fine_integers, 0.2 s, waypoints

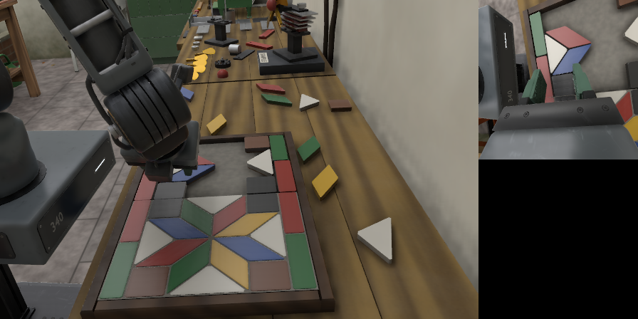R 361 0 56, -15 67 -73, 99 9 -13, 47. Camera 541 -527 365, -12 86 -50, 99 10 -6
36086,-10,5633,-17041,-17654,-5327,4750

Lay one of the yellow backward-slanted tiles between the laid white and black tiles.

36548,3323,6330,-18323,-17826,-4369,4749
